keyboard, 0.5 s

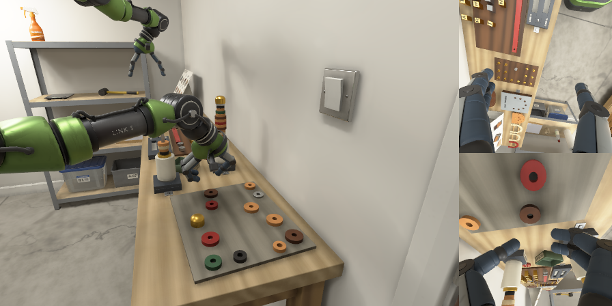R -64 322 646, -12 92 36, -95 0 -30, 44, tips 0 -31 129, 12 30 131, -12 30 130. L -386 86 1259, 0 100 0, -92 0 -40, 126, tips 0 75 145, 12 -74 147, -12 -74 147. Base. Camera 383, 0 36 93, 100 0 0

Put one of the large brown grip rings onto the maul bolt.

R> d3 f9 x1
